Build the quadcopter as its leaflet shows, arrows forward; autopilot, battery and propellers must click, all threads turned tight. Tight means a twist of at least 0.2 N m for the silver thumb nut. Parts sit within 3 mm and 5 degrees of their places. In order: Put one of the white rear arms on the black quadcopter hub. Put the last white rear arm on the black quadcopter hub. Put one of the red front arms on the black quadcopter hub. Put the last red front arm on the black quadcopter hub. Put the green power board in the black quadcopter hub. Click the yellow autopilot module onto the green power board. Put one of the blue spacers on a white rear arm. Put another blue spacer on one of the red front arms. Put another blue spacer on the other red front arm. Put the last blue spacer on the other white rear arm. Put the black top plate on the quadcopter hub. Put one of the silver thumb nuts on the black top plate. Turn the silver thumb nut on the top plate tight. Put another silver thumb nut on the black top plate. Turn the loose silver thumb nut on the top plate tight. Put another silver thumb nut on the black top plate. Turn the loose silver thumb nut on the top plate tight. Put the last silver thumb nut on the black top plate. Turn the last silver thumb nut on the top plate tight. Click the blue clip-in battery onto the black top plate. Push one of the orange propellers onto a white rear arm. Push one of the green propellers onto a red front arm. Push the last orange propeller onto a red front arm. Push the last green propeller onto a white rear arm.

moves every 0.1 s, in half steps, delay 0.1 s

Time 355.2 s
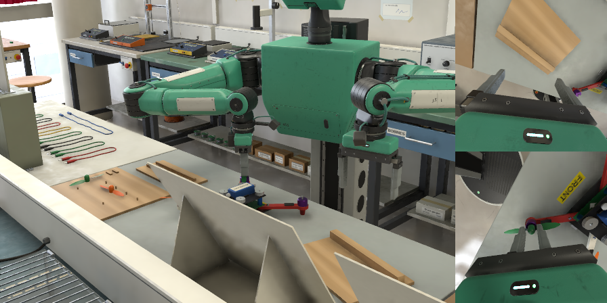C519 R505654643500600500493500400025e427607692 L573629544501600500420501561110e660582574

R500494502
R498488502
R494472504
R486460504500498500500
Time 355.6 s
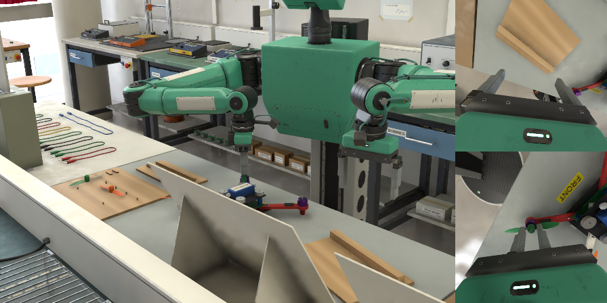C519 R505651643500600500493500400025e427606692 L573629544501600500420501561110e660582574

R470456502500492500500
R450462502500488500503
R426474503500482500500
R406488505500476500500e467488582
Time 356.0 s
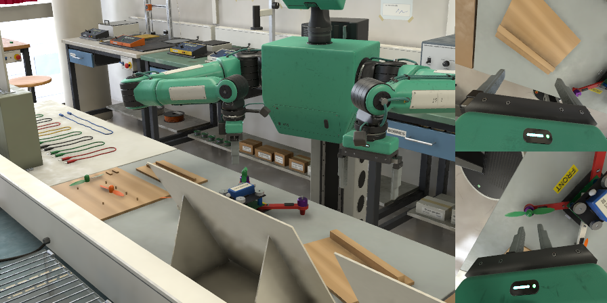C519 R492643643500600500504500400028e422601700 L573629544501600500420501561110e660582574

R390496505498474500500
R382498503498472500500
R380500503500470502500
R380500503500470502500
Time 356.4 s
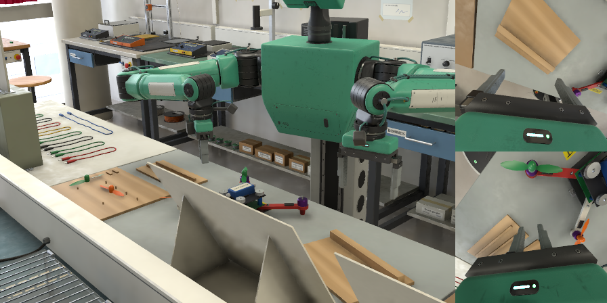C519 R469643644500600500523500403028e417600720 L573629544501600500420501561110e660582574

R380498503500470502500
R380498503500470502500
R380498503500470500500
R380498503498470500500
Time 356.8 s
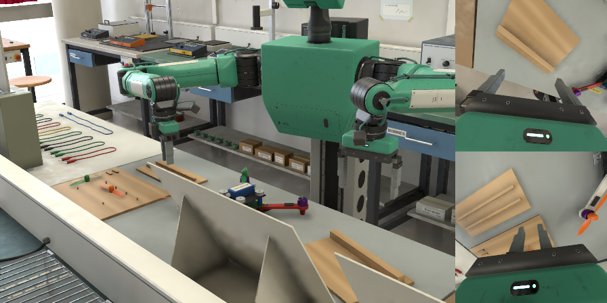C519 R439643645501600500547500412028e416600733 L573629544501600500420501561110e660582574

R380500503498472502500
R384502503500472502500
R394510503500472502500
R408522501500476502500
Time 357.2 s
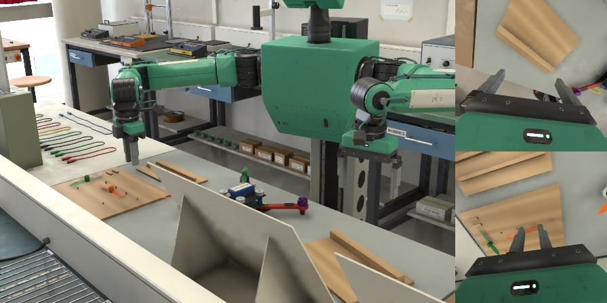C519 R417644646501600500562500422028e416600738 L573629544501600500420501561110e660582574

R430536503500482502500
R452544500498488502500
R474544500498494502500e500508496
R490538500500496502500
